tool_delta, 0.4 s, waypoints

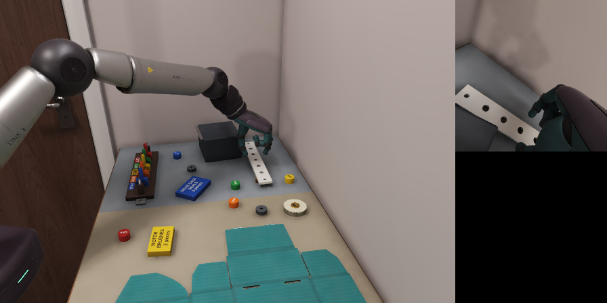R 66 437 861, 0 100 0, 99 0 14, 27, tips 15 16 124, 15 74 125, 6 44 74, -10 40 66, -21 39 59. Base. Camera 483, -1 45 89, 100 3 0

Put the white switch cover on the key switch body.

R500500525500500500501t499500500i500503500m500500501r500500501l500500500 B500500500
